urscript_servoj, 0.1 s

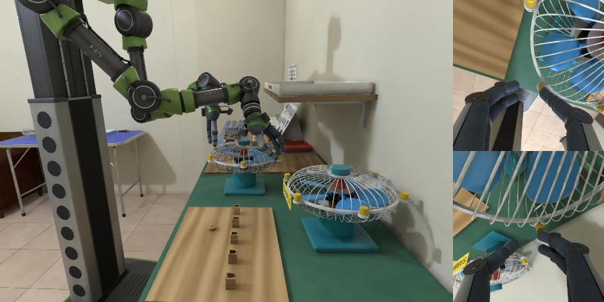R joints -26 34 63 -41 -98 -37, 707 -31 169, 57 -1 -82, 30 93 19, 30, tips 0 -24 146, 12 22 148, -12 23 146. L joints -6 -4 120 34 -91 129, 444 117 169, 1 -2 -100, 42 -91 2, 33, tips 0 27 148, 12 -23 147, -12 -23 147. Torso joints 712. Base. Camera 764 -912 407, -24 94 -25, 97 24 -3
servoj([-0.4585, 0.5865, 1.1051, -0.7206, -1.7167, -0.6423]) # right
rq_move(195) # right
set_thumb([0.000, -0.024, 0.146]) # right
set_index([0.012, 0.022, 0.148]) # right
set_middle([-0.012, 0.023, 0.146]) # right
servoj([-0.1099, -0.0729, 2.0890, 0.5980, -1.5906, 2.2538]) # left
rq_move(189) # left
set_thumb([0.000, 0.027, 0.148]) # left
set_index([0.012, -0.023, 0.147]) # left
set_middle([-0.012, -0.023, 0.147]) # left
set_torso([0.712])
set_base([0.000, 0.000, 0.0000])

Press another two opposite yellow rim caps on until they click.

servoj([-0.4636, 0.5873, 1.1437, -0.7421, -1.7582, -0.6875]) # right
rq_move(192) # right
set_index([0.012, 0.026, 0.150]) # right
set_middle([-0.012, 0.022, 0.146]) # right
servoj([-0.1102, -0.0365, 2.1318, 0.6075, -1.6701, 2.2204]) # left
rq_move(182) # left
set_thumb([0.000, 0.029, 0.148]) # left
set_base([0.000, 0.000, -0.0003])
